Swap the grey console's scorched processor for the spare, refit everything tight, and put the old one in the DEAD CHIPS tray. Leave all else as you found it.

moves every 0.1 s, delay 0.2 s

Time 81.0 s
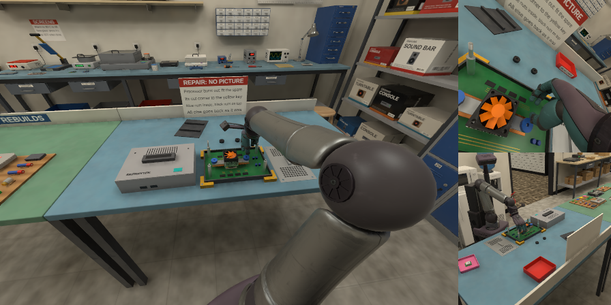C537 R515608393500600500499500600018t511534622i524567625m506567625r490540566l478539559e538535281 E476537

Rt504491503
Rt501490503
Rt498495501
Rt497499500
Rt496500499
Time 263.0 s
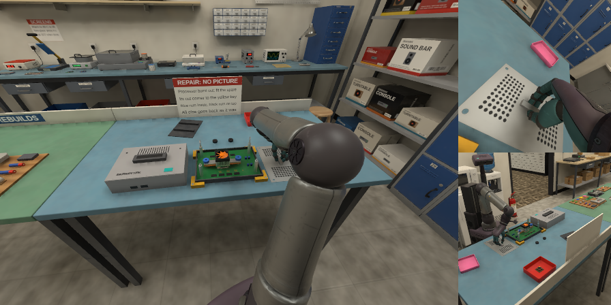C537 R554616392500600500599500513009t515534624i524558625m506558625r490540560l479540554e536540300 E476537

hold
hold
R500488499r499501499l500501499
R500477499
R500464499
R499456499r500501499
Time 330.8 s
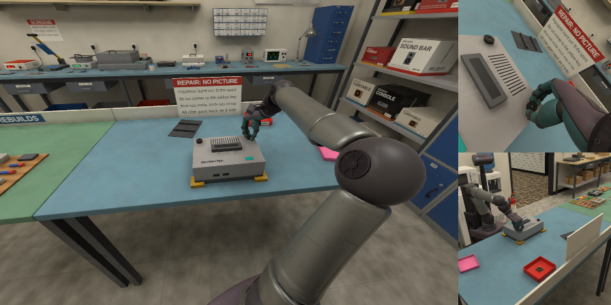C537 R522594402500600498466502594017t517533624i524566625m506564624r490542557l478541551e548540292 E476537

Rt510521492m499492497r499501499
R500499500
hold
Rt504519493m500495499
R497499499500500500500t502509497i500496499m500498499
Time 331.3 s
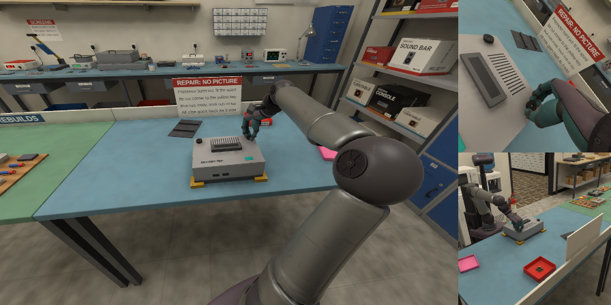C537 R522594402500600499442501582016t522534624i523568625m505562624r490543556l478542551e552542294 E476537

R496499499500501500500t500499500i500501500m500501500
R495499499500492500500t500497500i500503500m500503500e510506507
R496499499500479500500t494499500i500501500m501502501r500498505l501498504
R498500499500474501500t495509498i500496500m501497500r501498509l501498508
R500500500500479501500t497517495i499492498m500493498r500499505l501499505
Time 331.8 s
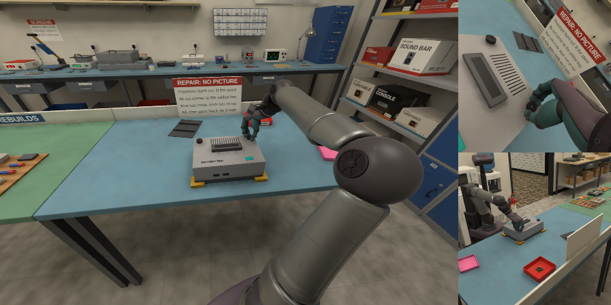C537 R521594402501600499437502577022t520530624i523570625m505564625r490542557l478541552e555544296 E476537

Rt499514496i500494499m500494498r500501499l500501499
R499499500t499514496i500496499m500493497r500500497l501500498
R499499500t499516495m500491497r500500497l500500498
Rt499518494i499495499m500490496r500501497l500501498
Rt500521493r500501497l500501498
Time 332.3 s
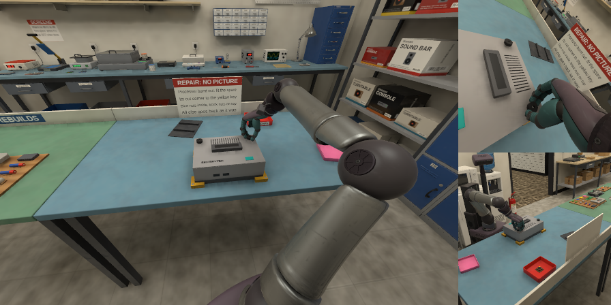C537 R521594402500600498424501565017t520532624i523564624m506564625r490541560l479540555e560548301 E476537

R499499500500501500500i499495498l500501498
Rm499490495r500501498l500501498
hold
hold
R499499500501517500500
R499499500500539500500
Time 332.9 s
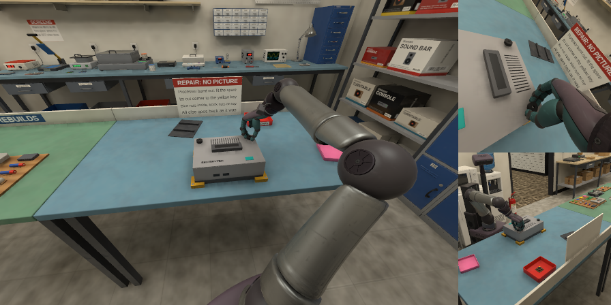C537 R521594402500600498424501565016t520533624i523564624m505564625r490543556l478542551e559548301 E476537

R499499500501558500500
R500499500501567500500t502521492
R500499500502563500500
R500500500500486500500t509522492i499497500m500488496e515507508
Rt513522492
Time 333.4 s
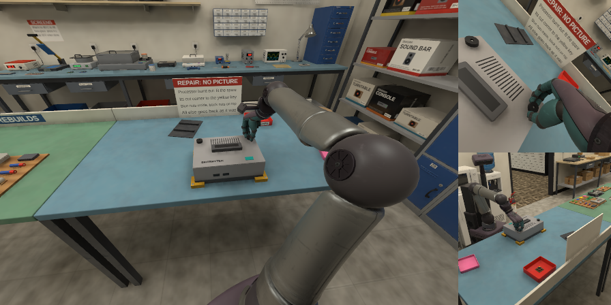C537 R521595402500600497484502599017t511532624i524563624m505565625r490543556l478542551e542538290 E476537

hold
R501500500501471502500t512523492i499495499m500489496
R499500499
Rt503513496i499496499m500495498
R498499499t499502500i500499500m500499500
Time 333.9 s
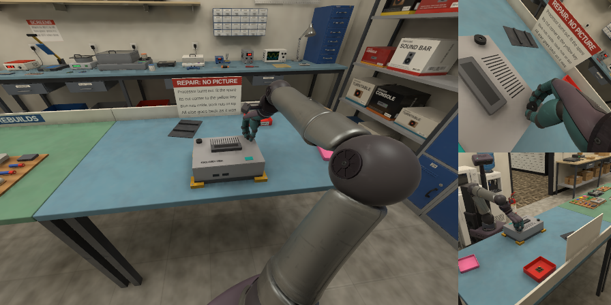C537 R521595402501600497451503587016t520533624i524565625m505562625r490543556l478542551e550541293 E476537

Rt498498500i500501500m500502500
R498499499t499496500i500504500m500504500
Rt499490499i500509500m500508500r500499501l500499501
Rt498490499m501509500r500497503l500500503
R499493498t498493499i500503500m501506500r500498506l500499504
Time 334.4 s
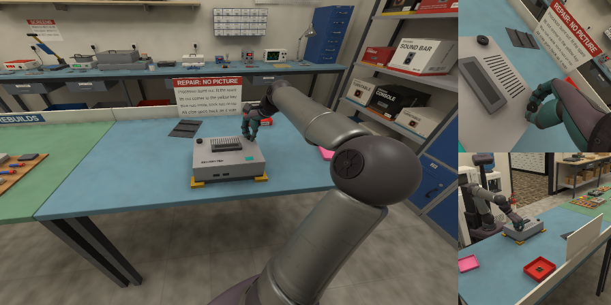C537 R521594402500600497450503587026t518527625i524569625m505567625r490542556l478542551e550541294 E476537

R499477497500502500500t498498500m501502500r500499504l501498506
R494459492501506500500t498491500i500507500m500509500r500500503
R486444482502514500500t499480500i500520500m500521500r500500502l500500502
R478438473503521500500t499471500i500530500m500530500r500500502l500500502
R474440468503525500500t500476499r500500502
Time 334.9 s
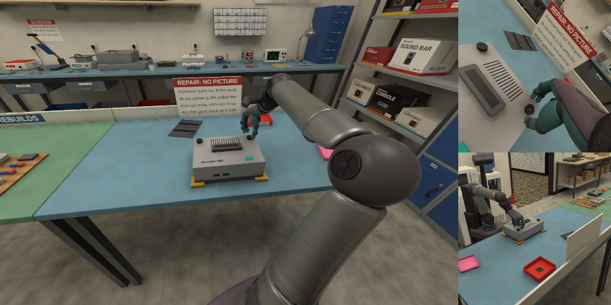C537 R519585400500600498455502589053t515513624i524581625m506581625r490540562l478540558e546539291 E476537

R477451471503523500500r500500502l501499502
R484468480502516500500t500496499r500500502
Rr500500502
hold
hold
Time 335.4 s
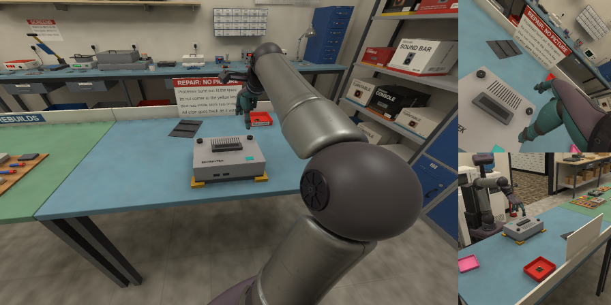C537 R512567391500600501480499598096t515489623i524604625m506604625r490540565l479539560e532534278 E476537

hold
hold
hold
hold
hold
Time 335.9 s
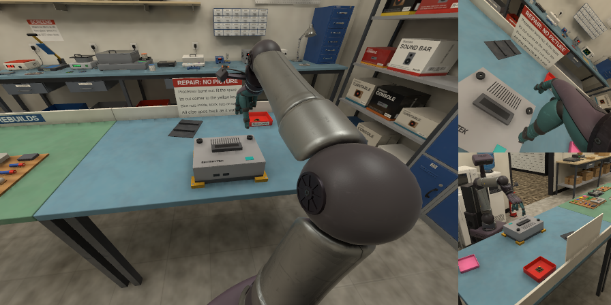C537 R512567391500600501480499598096t515489623i524604625m506604625r490540566l479539560e531534278 E476537

hold
hold
hold
hold
hold
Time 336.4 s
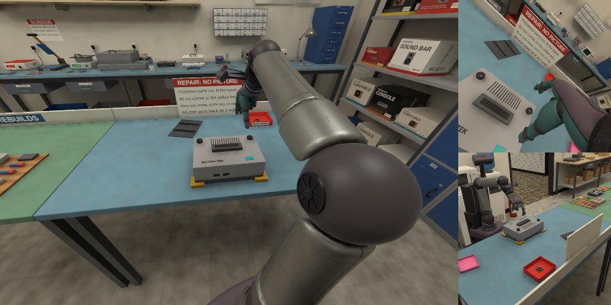C537 R512567391500600501480499598096t515489623i524604625m506604625r490540566l479539560e531534278 E476537

done
